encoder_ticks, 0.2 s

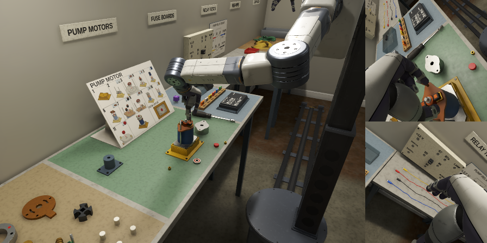R joints -47 65 93 129 93 -98 14, 307 -470 494, 0 0 -100, 100 0 0, 96, tips 15 -12 123, 21 106 124, 4 106 125, -13 107 122, -28 104 102. L joints -1 72 -9 87 111 -77 -97, 405 456 179, 6 -2 -100, -5 100 -3, 23, tips 15 -20 124, 15 -74 126, 6 -44 74, -10 -40 66, -21 -39 59. Torso joints 897. Camera 6 1210 608, 44 -76 -48, -86 -51 0
1515,2793,3104,3510,3109,932,2209,96,15,-12,123,21,106,124,4,106,125,-13,107,122,-28,104,102,2037,2863,1943,3038,3316,1171,946,23,15,-20,124,15,-74,126,6,-44,74,-10,-40,66,-21,-39,59,897

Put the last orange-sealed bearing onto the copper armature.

1513,2793,3100,3509,3106,936,2208,96,15,-12,123,21,106,124,4,106,125,-13,107,122,-28,104,102,1839,2930,2035,3075,3404,1302,863,26,15,-18,124,15,-76,125,6,-44,74,-10,-40,66,-21,-39,59,898
